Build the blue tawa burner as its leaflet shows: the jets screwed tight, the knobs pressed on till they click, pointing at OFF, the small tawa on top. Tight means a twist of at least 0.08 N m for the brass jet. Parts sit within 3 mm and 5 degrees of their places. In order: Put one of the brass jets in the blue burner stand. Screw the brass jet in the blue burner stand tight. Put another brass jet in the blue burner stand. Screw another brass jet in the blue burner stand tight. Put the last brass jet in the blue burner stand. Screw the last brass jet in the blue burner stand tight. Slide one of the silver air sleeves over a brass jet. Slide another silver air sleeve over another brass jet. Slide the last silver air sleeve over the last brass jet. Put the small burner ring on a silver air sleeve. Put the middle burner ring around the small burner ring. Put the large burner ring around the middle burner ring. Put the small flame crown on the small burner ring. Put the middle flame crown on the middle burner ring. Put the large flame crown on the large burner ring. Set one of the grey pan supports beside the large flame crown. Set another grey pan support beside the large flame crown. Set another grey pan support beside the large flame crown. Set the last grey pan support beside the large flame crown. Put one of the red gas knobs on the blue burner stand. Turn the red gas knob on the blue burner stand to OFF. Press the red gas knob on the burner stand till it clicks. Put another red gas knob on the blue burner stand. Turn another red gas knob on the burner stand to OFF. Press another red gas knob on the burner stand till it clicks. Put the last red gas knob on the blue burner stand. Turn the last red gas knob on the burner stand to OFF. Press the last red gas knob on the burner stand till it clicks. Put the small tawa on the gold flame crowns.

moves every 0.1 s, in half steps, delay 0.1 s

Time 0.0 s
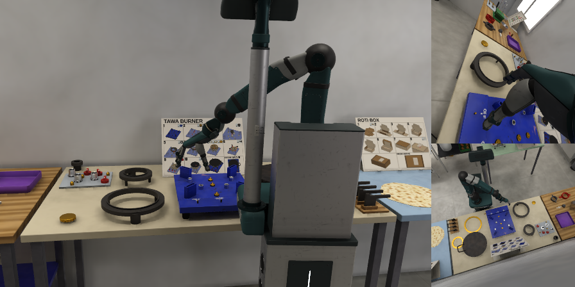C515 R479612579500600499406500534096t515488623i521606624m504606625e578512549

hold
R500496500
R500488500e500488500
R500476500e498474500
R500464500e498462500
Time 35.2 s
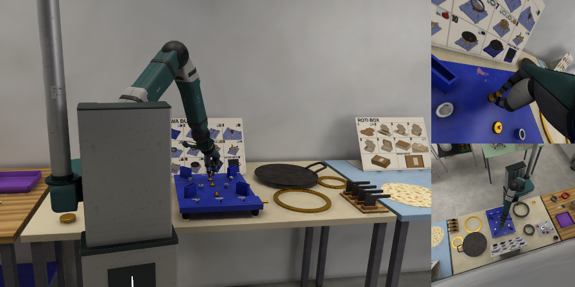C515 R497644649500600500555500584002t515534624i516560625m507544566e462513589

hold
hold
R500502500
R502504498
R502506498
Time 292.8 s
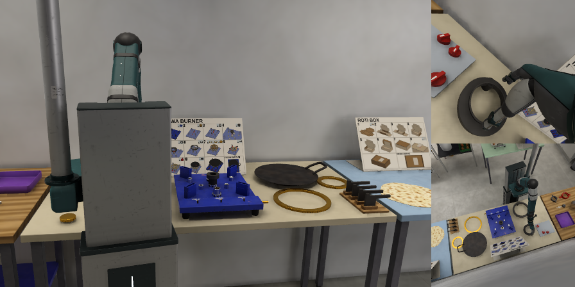C515 R408636665500600500488500599096t515488623i521601626m504607625e420507593

Rt500512502i500495500m500490501
Ri500491500m500487501
Rt500514500m500487500
Rt500510500i500496498m500489500
Rt500509500i500494499m500490500
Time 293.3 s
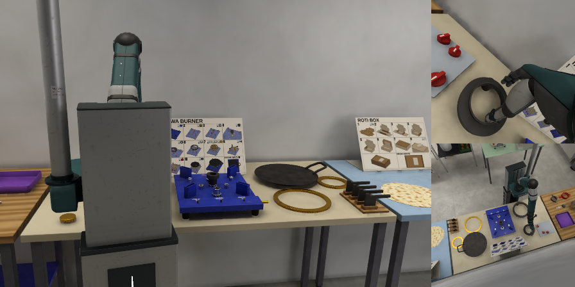C515 R408636665500600500488500599075t516502625i521591626m504593625e420507593

Ri500497500m500495500
Ri500496500m500497500
Rt499500500i500499500
Rt500508500i500494500m500496500
Rt500499500i500499500m500499500
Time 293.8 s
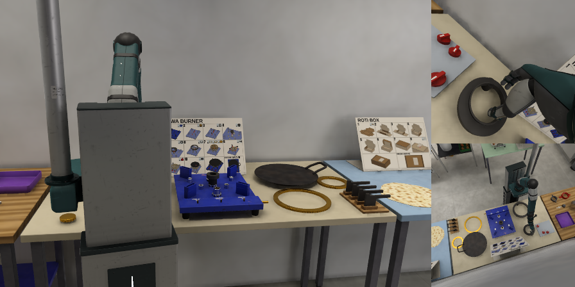C515 R408636665500600500488500599062t515509625i521587626m504585625e420507593

Rt501509499i500494499m500496499
Rt500497500i500501500m500501500
R500504500500504502500i500501500
R502520502499514510500
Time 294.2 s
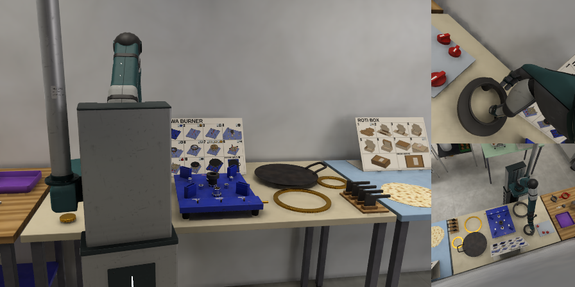C515 R408636665500600500489500599055t516513625i521583625m504583625e420507593

R506538503500522516500
R506546503500526518500
R504544502500522516500
R502538500501514510500
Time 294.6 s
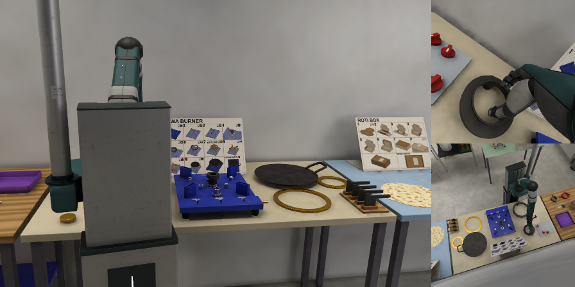C515 R408643665490600500502500600060t515509625i521584626m504584625e420511598

R502530500500506504500
R502516500
hold
hold
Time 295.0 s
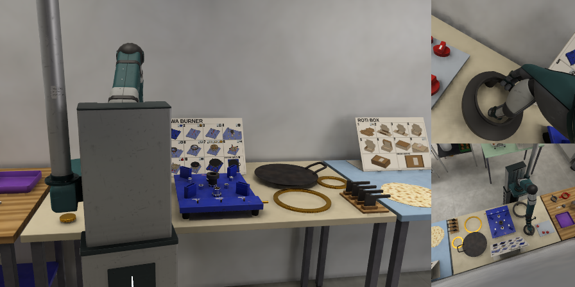C515 R408648666486599501509500600059t515509625i521584626m504583625e420516602

Rt500497499i500503500m500505500
Rt500489500i500511500m499514500
Rt500490500i500510500m499517500
Rm499516499
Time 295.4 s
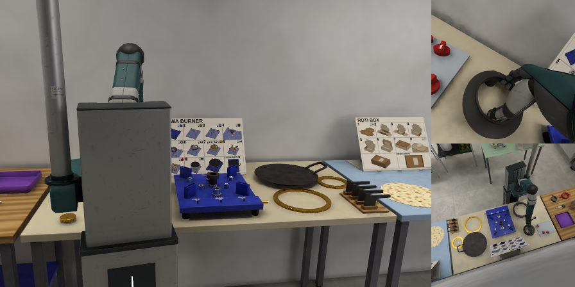C515 R408648665486599501509500600070t515505625i521593626m505587625e420516602

Rt500492499m499517499
Rt501490499m499517499
Rt501488498m499517499
Rt501486498
Rt501484497m498518498
Rt502482497
